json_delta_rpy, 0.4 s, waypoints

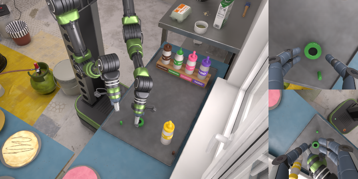R 462 -355 235, 0 0 -100, -77 64 0, 26, tips 0 -22 145, 12 21 146, -12 21 147. L 533 -260 55, 0 0 -100, 34 -94 0, 61, tips 0 39 145, 12 -39 146, -12 -39 146. Base. Camera 885 -777 1137, -36 49 -79, 81 59 -1

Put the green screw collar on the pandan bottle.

{"right": {"position": {"x": -7.8, "y": 18.8, "z": -113.8}, "rotation": {"roll": -0.4, "pitch": -0.2, "yaw": -0.5}, "thumb": {"thumb_x": 0.0, "thumb_y": -0.1, "thumb_z": 0.0}, "index": {"index_x": 0.0, "index_y": 0.1, "index_z": 0.0}, "middle": {"middle_x": 0.0, "middle_y": 0.1, "middle_z": -0.2}}, "left": {"position": {"x": -0.2, "y": 0.3, "z": -32.1}, "grip": 0.45, "thumb": {"thumb_x": 0.0, "thumb_y": -4.0, "thumb_z": 0.0}, "index": {"index_x": 0.0, "index_y": 4.0, "index_z": 0.0}, "middle": {"middle_x": 0.0, "middle_y": 4.0, "middle_z": 0.0}}}
